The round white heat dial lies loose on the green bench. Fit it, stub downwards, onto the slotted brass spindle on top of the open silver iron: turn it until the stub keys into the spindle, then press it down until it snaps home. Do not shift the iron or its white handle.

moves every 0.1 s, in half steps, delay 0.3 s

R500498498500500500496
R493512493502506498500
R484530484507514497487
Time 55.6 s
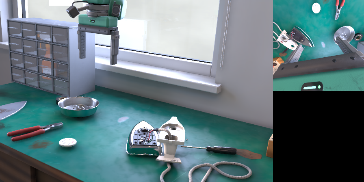C517 R473548480500600499417500555110e446451435

R472554470509526493500
R465572463514536490500
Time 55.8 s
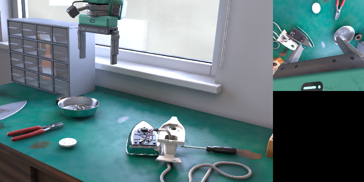C517 R473548480500600500417500555106e446451435

R458584456514542486492
R455590449514544484500
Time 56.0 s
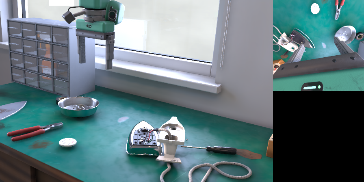C517 R471552478502600502420500561097e446451433

R455596449515544482491
R455596447513546482500
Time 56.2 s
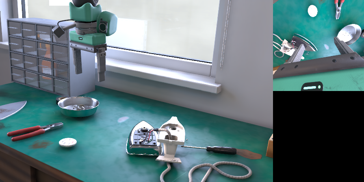C517 R467561474506600506430500571089e442452432

R456590451510544483495
R462578456506538485500
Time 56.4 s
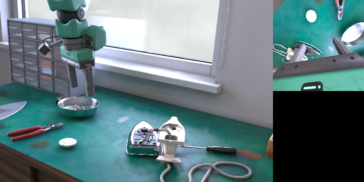C517 R462571469514599510442500582080e435455432

R469562463504530486497
R477544475503522490500
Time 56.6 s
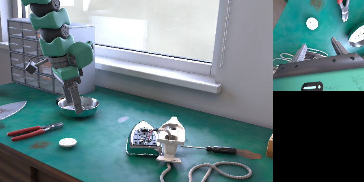C517 R457581463522597511457500590075e426461435

R486526484503512494500
R495508495501504496500
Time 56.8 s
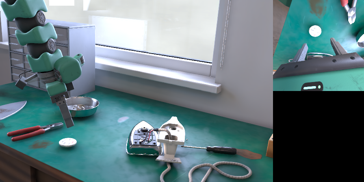C517 R453589459529595509469500595072e417468440

hold
hold
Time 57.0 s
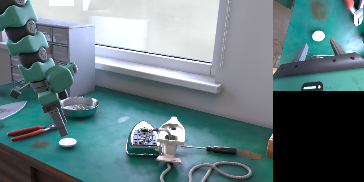C517 R451594456532594509476500597072e411474443

hold
R498498500
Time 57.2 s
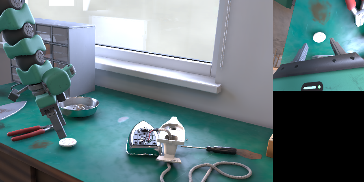C517 R451595456534594508476500597072e408476444

hold
R496496499
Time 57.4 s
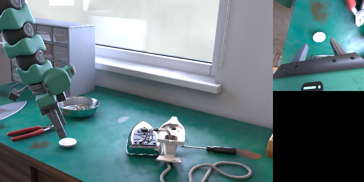C517 R451595456534594508476500597072e408476444

hold
hold
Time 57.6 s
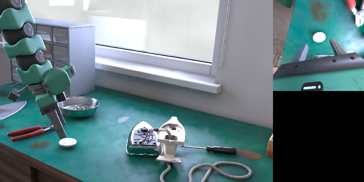C517 R451595456534594508476500597072e408476444

hold
R504508503500502502497
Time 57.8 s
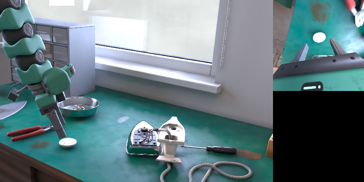C517 R451594456534594508476500597072e407476444

R510518503
R515532506
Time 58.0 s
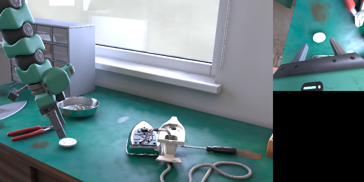C517 R451594456534594508476500597072e407476444

R517538506500500500494
R515538506
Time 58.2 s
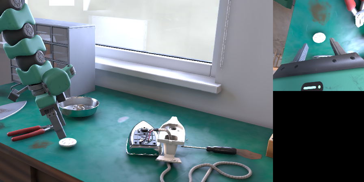C517 R451596457533594508477500597071e408476444

R512528504
R506518499
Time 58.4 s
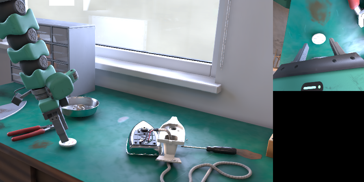C517 R453599457533594508477500597063e410479446

R505510497
R500504498
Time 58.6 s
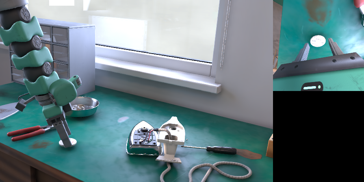C517 R455604458533594508477500597063e414484449

R500500498
R498498500500500500473
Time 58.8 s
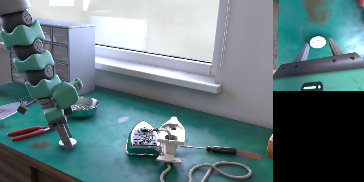C517 R455605458533594507477500597063e414485450

hold
hold
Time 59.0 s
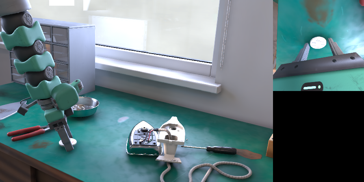C517 R455606458533594508477500597063e414486450

R500498498
hold
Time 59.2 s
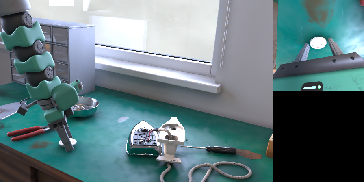C517 R455606458533594508477500597055e414486450

hold
hold
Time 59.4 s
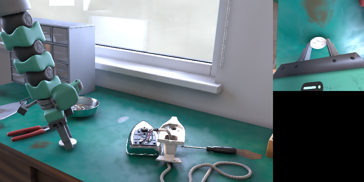C517 R455606458533594508477500597048e414486450

hold
R500498498
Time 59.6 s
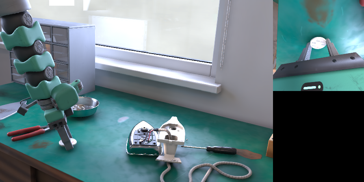C517 R455606458533594508477500597048e414486450

hold
hold
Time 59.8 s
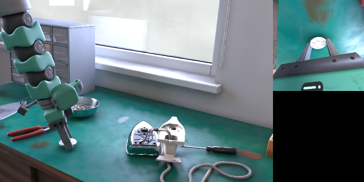C517 R455606458533594508477500597048e414486450

hold
R504472501502492500500
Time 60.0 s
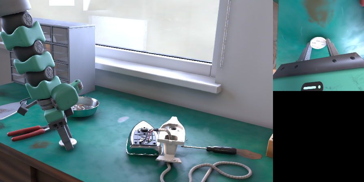C517 R455606458533594508477500597048e415486450

R510442501502480500500
R518408503500466500500
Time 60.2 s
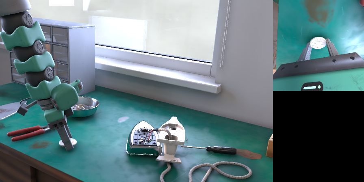C517 R455606458533594508477500597048e415486450

R527394510500454498500
R545408512500446498500
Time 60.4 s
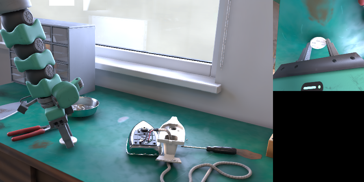C517 R456601458532594510471499596048e417481446

R558434518500440498500
R572462522500438500500
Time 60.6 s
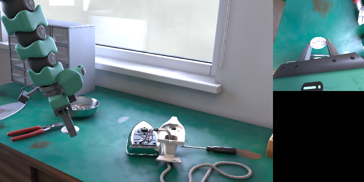C517 R458593458531594514460500592048e418476443

R576476521500438500500
R578486519502438498500
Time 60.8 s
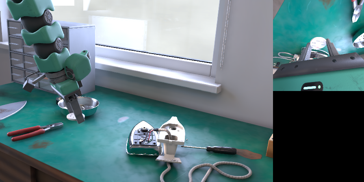C517 R465583460526594521438500579048e430464432

R580490523502438498500
R580494521500438498500e620536434
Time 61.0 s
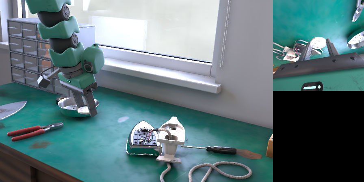C517 R470581462522594525426500567048e437463428

R582492520500438498500e601542446
R578490519502440498500e578542463
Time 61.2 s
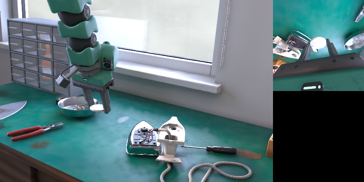C517 R480580465514594530410500543048e458465417

R574494519500440498500
R570500518500440498500
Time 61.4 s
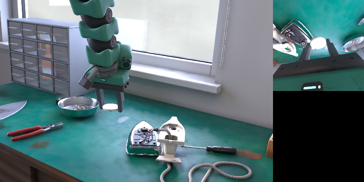C517 R487580466509594532404500528048e465467413

R566504517500442498500e535538539
R554516518501448496500e528532560
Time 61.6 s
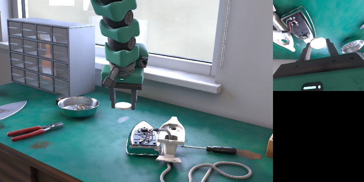C517 R495579468501594534400499507048e473472409

R534534517500454498500
R517532510500468498500
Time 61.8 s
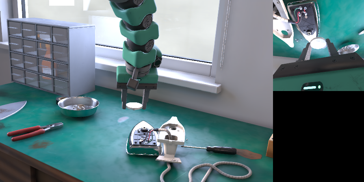C517 R503579469494594534401499485048e478478408

R505528505500482498500
R496516501
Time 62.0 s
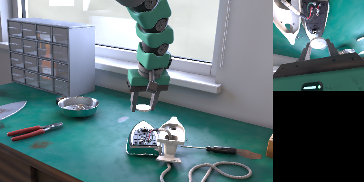C517 R509582471489594532405500468048e482481414

hold
R498496500
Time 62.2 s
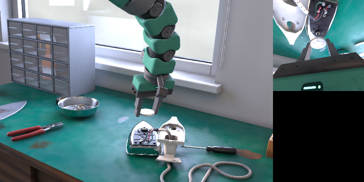C517 R510585472486594531409500458048e483486418

hold
R498498500
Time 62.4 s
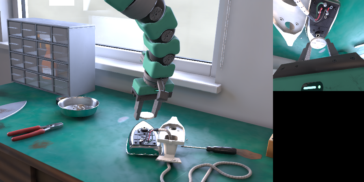C517 R510587472485594531410500457048e483488419

R498506502
R498516502
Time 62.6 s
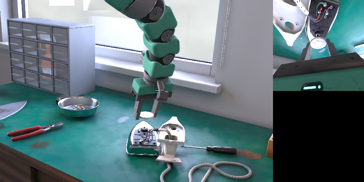C517 R510587472485594531410500457048e483488419

R495524503
R495522503
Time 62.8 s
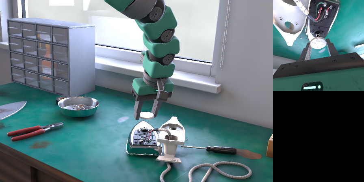C517 R510587472485594531410500457048e483488419

R498518502
R500514500
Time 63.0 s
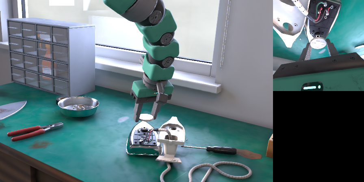C517 R510590472485594531410500457048e484490420

R500510500
R498508500
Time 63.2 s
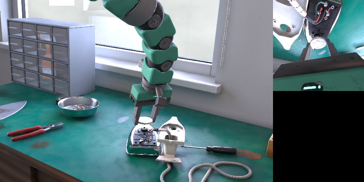C517 R509592473485594531410500457048e484491421

R498504498
R500502498
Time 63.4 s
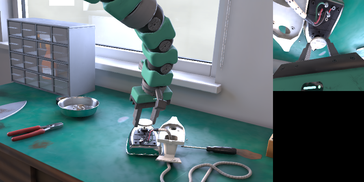C517 R509594473485594531410500457048e484493421

R500502498
R500504500
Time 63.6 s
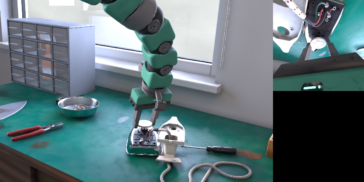C517 R509595473485594531410500457048e484494421

hold
hold
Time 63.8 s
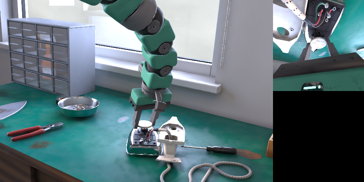C517 R509595473485594531410500457048e484494421

R500500498
R500496498
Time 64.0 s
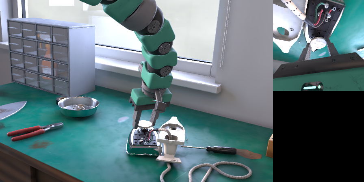C517 R509595473485594531410500457048e484494421

hold
R500498500
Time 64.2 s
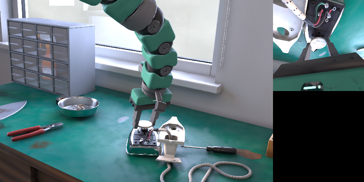C517 R509595473485594531410500457048e484494421

R500500500
R500502498
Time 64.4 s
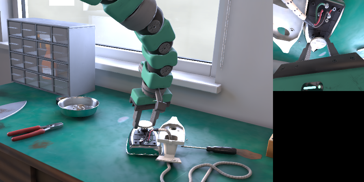C517 R509595473485594531410500457048e484494421

hold
R500504498
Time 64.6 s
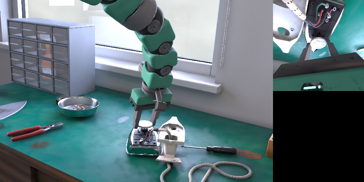C517 R509595473485594531410500457048e484494421

hold
hold
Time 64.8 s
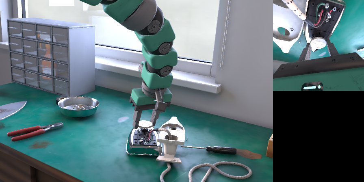C517 R509595473485594531410500457048e484494421

hold
hold
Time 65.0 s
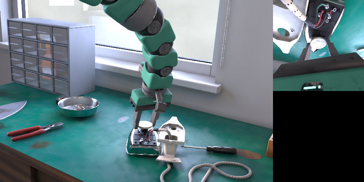C517 R509596473485594531410500457048e484494421

hold
R498500500
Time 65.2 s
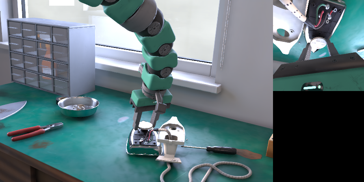C517 R509596473485594531410500457048e484494421

R500504500
R500506500
R500510500
